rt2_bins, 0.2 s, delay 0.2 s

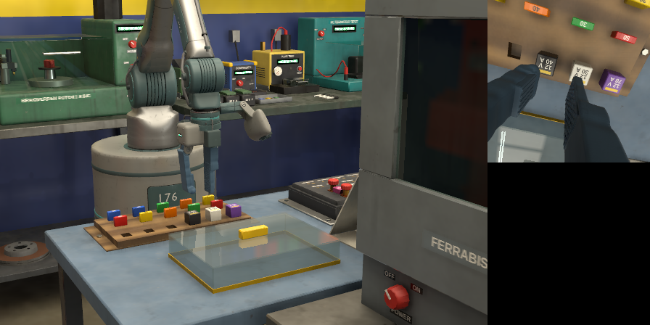R 523 -72 95, 0 1 -100, 1 100 1, 33. Base. Camera 1811 -702 499, -85 48 -24, 49 87 0

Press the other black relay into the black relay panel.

0 128 127 123 128 128 128 162 128 128 128
